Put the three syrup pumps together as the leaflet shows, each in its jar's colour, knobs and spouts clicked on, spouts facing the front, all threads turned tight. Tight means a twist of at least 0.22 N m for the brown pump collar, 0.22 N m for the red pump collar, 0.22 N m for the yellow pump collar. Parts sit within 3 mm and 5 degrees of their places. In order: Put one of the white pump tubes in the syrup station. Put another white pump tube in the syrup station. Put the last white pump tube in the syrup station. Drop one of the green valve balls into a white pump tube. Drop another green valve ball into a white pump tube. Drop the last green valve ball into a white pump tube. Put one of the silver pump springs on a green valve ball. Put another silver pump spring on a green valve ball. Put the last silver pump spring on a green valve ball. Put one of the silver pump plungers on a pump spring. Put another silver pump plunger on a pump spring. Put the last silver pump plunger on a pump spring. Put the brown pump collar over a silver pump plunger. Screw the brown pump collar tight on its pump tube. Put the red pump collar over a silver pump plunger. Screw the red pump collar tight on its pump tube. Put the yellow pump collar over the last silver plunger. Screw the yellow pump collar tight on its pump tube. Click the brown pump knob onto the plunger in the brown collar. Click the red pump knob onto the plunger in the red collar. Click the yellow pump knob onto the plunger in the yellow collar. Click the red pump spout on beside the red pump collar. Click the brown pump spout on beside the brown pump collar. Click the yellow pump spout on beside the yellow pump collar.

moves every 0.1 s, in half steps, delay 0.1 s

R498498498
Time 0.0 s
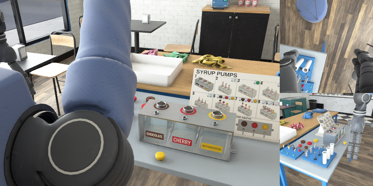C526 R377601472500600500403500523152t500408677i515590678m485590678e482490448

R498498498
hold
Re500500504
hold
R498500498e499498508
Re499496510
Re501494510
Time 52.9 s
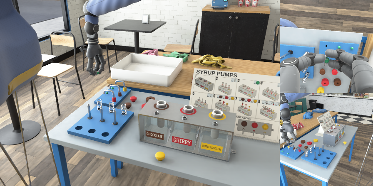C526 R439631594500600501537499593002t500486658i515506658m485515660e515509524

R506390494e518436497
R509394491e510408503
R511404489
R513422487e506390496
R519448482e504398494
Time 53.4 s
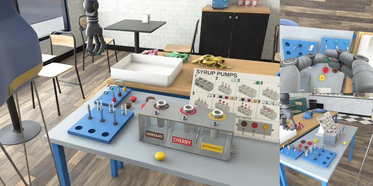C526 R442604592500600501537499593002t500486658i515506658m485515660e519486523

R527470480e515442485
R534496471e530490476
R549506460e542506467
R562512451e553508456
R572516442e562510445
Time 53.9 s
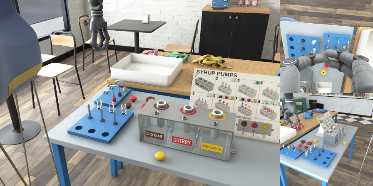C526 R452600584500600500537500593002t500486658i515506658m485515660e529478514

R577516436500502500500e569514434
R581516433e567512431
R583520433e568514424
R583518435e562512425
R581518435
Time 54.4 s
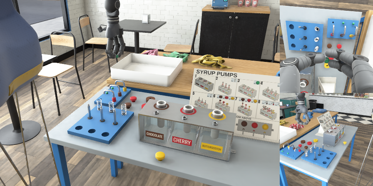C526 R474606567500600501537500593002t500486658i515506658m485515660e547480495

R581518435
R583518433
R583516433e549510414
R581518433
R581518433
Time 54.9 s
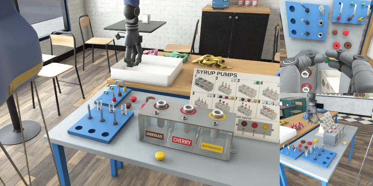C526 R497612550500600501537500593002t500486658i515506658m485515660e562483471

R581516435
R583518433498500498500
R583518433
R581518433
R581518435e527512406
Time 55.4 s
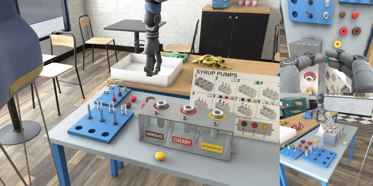C526 R521617532500600500537500593002t500486658i515506658m485515660e572488445

R581518435e523506408
R581518435e519508410
R581518435e515512411
R583518433500500500500e509510413
R583518433
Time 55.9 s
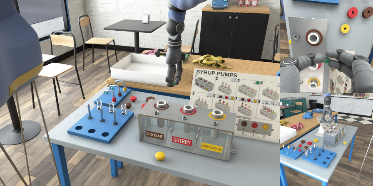C526 R543623515500600500537500593002t500486658i515506658m485515660e576490421

R581516435
R581516435
R583516435
R581518433
R579518436
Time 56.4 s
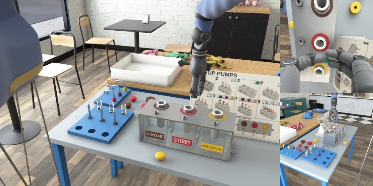C526 R567628497499600500537500593002t500486658i515506658m485515660e576493400

R570522444
R555524456
R530528474
R509528489
R498516498
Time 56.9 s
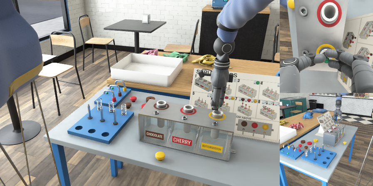C526 R581636486499600500537500593002t500486658i515506658m485515660e575494394

hold
hold
hold
hold
hold
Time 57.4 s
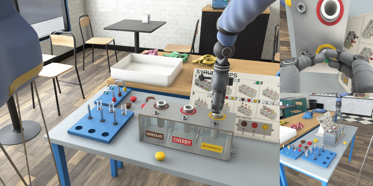C526 R582638486500600500537500593002t500486658i515506658m485515660e575495393

Rt500502500m500497499
Rt500499500m500499500
R496494498t500498500i500502500m500501500
Rt500497499i500503500m500503499
Rt500497499i500505500m500504499
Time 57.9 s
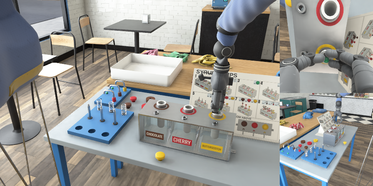C526 R581637486500600500537500593005t500484658i515507658m485517660e575494393

R498494500t500493500i500512501m500508500
R494474502i500512502m500505501
R487454509t500495501i500510502m500502501
R466446525e503490512
R445450546m500499500e507486538
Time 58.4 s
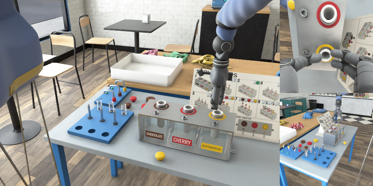C526 R578630488500600500537500593022t500477658i515521660m485522660e575493393

R429464566
R419478573i500501500
R414490575
R416494575500502500500
R416494575e497494594
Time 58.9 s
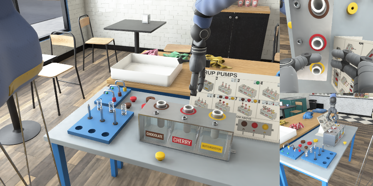C526 R558625508500600500538500593023t500476659i515522660m485522660e576491413

R416492575e494494599
R414492575e490494597
R414494575e486498599
R416494575e482500600
R416494575e478504598
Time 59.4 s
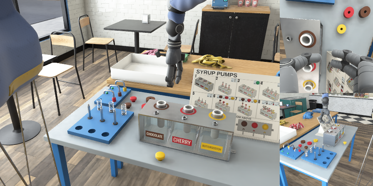C526 R535624529500600500538500592023t500476659i515522660m485522660e573490441

R414494575e474506598
R414494575e470504599
R415494573e465502597
R416492575e461506595
R416492575e457504594
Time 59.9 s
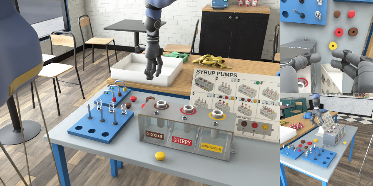C526 R513623550500600499538500592023t500476659i515522660m485522660e564490468

R416494575
R416494575
R415494573e446506584
R415494573e442508585
R414494575e438510581
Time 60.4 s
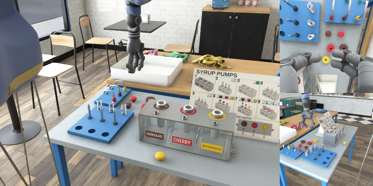C526 R491622571500600499538501592023t500476659i515522660m485522660e549491493

R416494575e434510581
R414490577e430508580
R413494573e426510578
R416494575e425510570
R416498575e419512571
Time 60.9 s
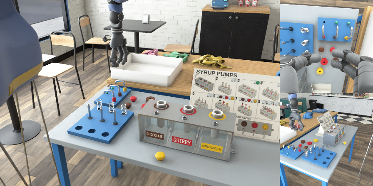C526 R468621592500600499538501592023t500476659i515522660m485522660e529492515

R417508571e417522567
R425526566e418528559
R434556555e422548550
R449580542e431562540
R462598529e438570529
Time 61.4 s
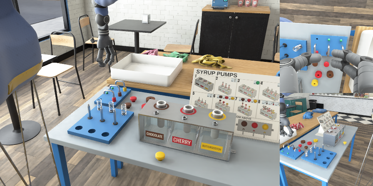C526 R449633608500600499538501592023t500476659i515522660m485522660e508502530

R475604520e445572520
R483606513e453574512
R490608505e458578507
R494600500e462572503
R498580498e468558501
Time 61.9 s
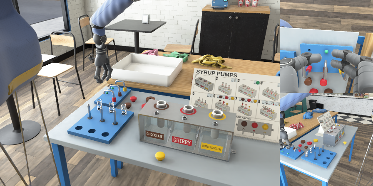C526 R445662613500600499538501592023t500476659i515522660m485522660e495520534

R498554498
R500526498
hold
hold
hold
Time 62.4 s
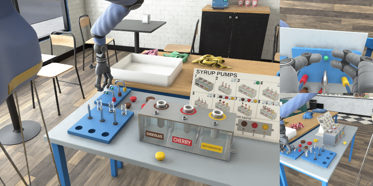C526 R445669612500600500538500592023t500476659i515522660m485522660e492525534

R504506496
R509516493
R509524493
R508526495
R504524496
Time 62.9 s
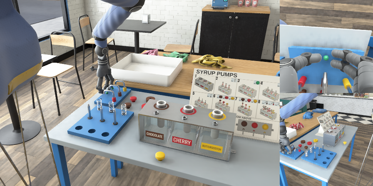C526 R447674612500600500538500592023t500476659i515522660m485522660e492528533

R500516496
R498506498
hold
hold
Rt500505500i500496500m500495500
R498498498500498500500
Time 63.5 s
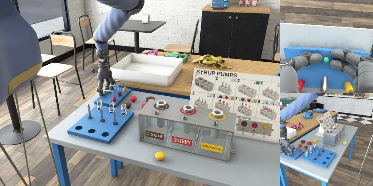C526 R448677612500600500538500592023t500476658i515522660m485521660e492530532

Ri500496500m500495500
Rt500503500i500496500m500495500
Rt500503500i500496500m500496500
Rt500503500i500496500m500496500
Rt500504500i500496500m500501500
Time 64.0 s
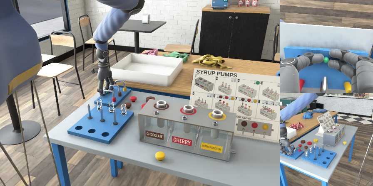C526 R448677612500600500537500593010t500483658i515515660m485514660e492530532

Rt500499500i500496500
Rt500498500i500496501
Ri500496500
Ri500495500
Rt500503500i500500499m500499500
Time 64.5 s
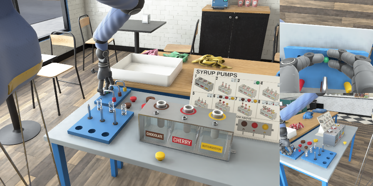C526 R448677612500600500537500593008t500482658i515509660m485516660e492530532

Rt500505498i500499499m500497499
Rt500507497i500498498m500495498
R498498498t500505498i500498499
Ri500498499m500495498
hold
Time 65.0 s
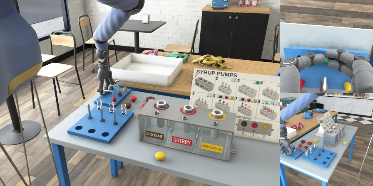C526 R448677611500600500537500593002t500486658i515507658m485515659e492530532

Ri500499500m500494498
Rt500504498
hold
hold
R492484501
R488470503e493484509
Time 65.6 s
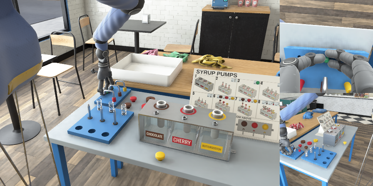C526 R447677611500600500537500593002t500486658i515506658m485515660e492530532

R488460503
R490454501
R494440498
R498424498e518456503
R500406498e522444502
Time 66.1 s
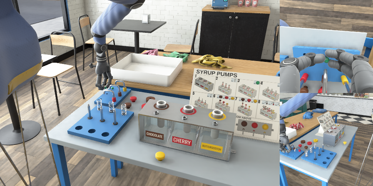C526 R446664612500600500537500593002t500486658i515506658m485515660e496520533

R498394498e522440502
R500388498e524438500
R500388496e522438498
R502388496e520438496
R502388494e516438499
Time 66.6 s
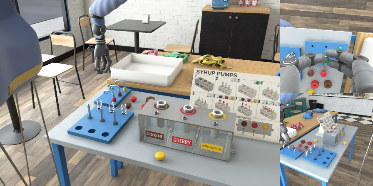C526 R446636612500600501537499593002t500486658i515506658m485515660e505502532

R501388492e516440497
R505388492e519442492
R507394489
R511408485
R513426483e519454486
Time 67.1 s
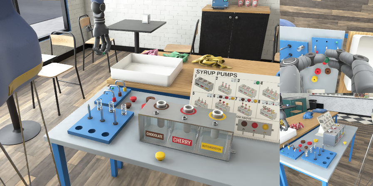C526 R448607609500600501537499593002t500486658i515506658m485515660e512486528

R516452479e513456489
R522478472e515460487
R529496466e527480480
R542508451t500504499i500499500m500493497e546496466
R555514437
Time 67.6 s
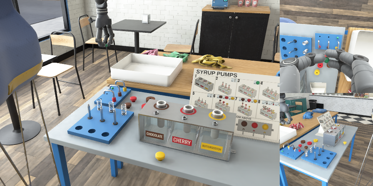C526 R455599602500600500537500593002t500486658i515506658m485515660e520476521

R564518427
R568518422
R570520420e571512434
R570518420e569506430
R570518420e565508429
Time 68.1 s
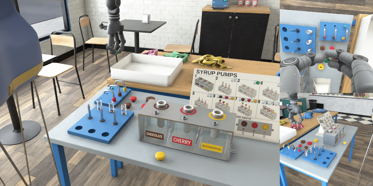C526 R474605582500600500537500593001t500486659i515505658m485514660e540479504

R570520420e566518423
R570518420e564530419
R572520420e560528417
R572520420e557518413
R570518420e551510414
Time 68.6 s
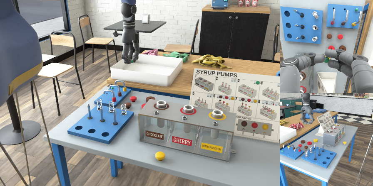C526 R494611561500600500537500593001t500486659i515505658m485514660e557483481

R570518420e547512412
R570518420e543514410
R570520420498502500500e543514404
R570520422e539514405
R570518422e535514403
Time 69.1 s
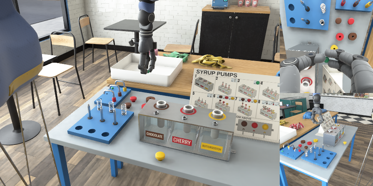C526 R513617540499600500538500592001t500486659i515505658m485514660e569487456

R570516420500500498500e529506405
R570520418
R572516422
R570520420
R570520420
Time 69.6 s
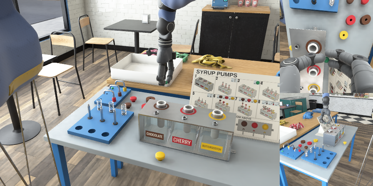C526 R533623518500600500538500593001t500486659i515505658m485514660e575489429

R570520420
R568522424e507508407
R553532440e503506436
R537542457e499512468
R518542477e500512494
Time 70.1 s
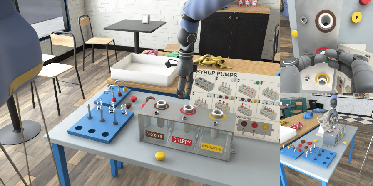C526 R551631500500600500538500592001t500486659i515505658m485514660e576492409

R503534492e500512502
R498516500
R496504498
hold
hold
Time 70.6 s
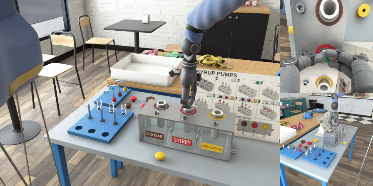C526 R552638498500600500538500592001t500486659i515505658m485514660e576494410

hold
hold
R498496500
hold
hold
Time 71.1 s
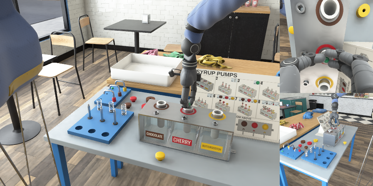C526 R552638498500600500538500592001t500486659i515505658m485514660e576494410

R496496500
hold
hold
R498496498t500502499m500496498
R498494498t500500499m500499500
Rt500498500i500502500m500501500
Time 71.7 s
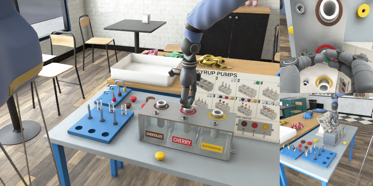C526 R552637498500600500538500592001t500486659i515505658m485515660e576494410

Rt500497500i500503500m500503500
Rt500496500i500505500m500504499
R498494498t500493500i500513501m500508500
R496476502t500494500i500513502m500506500
R489456509i500511502m500503500
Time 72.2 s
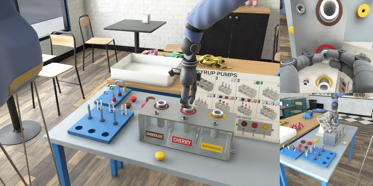C526 R552637498500600500538500592016t500479659i515514658m485521660e576494409

R474446528
R458450549
R443464571500500500500
R436478583e494490599
R432488586e489490609
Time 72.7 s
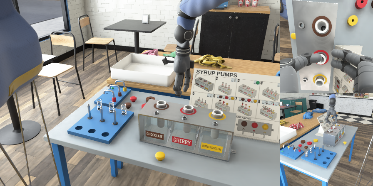C526 R543626511500600500538500592023t500477659i515522660m485523660e576491423

R431490586
R430494582
R432494582
R432494584e472500603
R431494586e468498603
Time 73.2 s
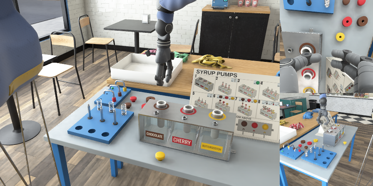C526 R525624534500600500538500592023t500477659i515522660m485523660e570490452

R433492588e462500599
R432492586
R432494584
R430496582
R432494584e449506590
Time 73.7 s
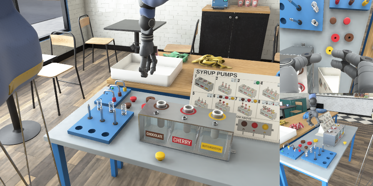C526 R507624558500600500538500592023t500477659i515522660m485523660e558491479

R432492586e445502589
R432492586e442506585
R430492584e438506583
R430494584
R432494584
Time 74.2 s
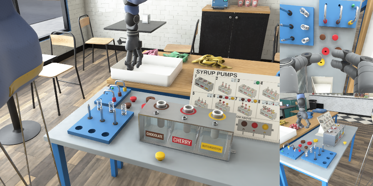C526 R489622581500600499538501592023t500477659i515522660m485523660e542491502

R432496582
R432492584e425510572
R432494584e418504575
R431494586
R432500584
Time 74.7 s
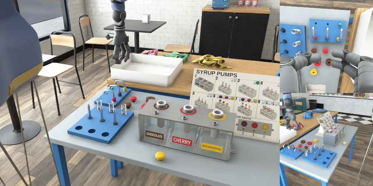C526 R472622605500600499538501592023t500477659i515522660m485523660e521493522

R434512579
R441536571
R451562560e409552547
R463584543e419562536
R472594532e428572526
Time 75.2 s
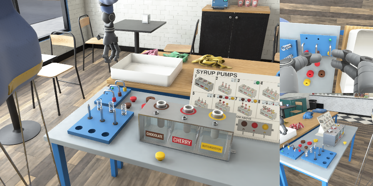C526 R456632625500600499538501592023t500477659i515522660m485523660e497504536

R481602520e435578517
R487604511e439578511
R492602507e440578507
R496596502e444576502
R500574498e456562499
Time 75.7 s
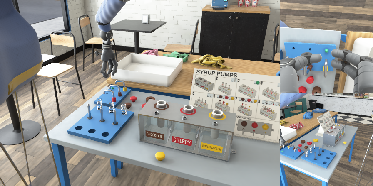C526 R452660630500600499538501592023t500477659i515522660m485523660e481523539

R500550496e468544499
R500524496
R498506496
hold
hold
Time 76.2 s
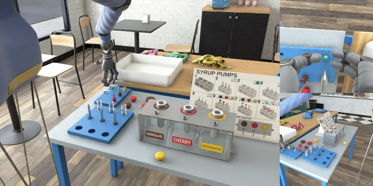C526 R453669630500600500538500592023t500477659i515522660m485523660e478528538

hold
hold
R500498496
hold
hold
hold
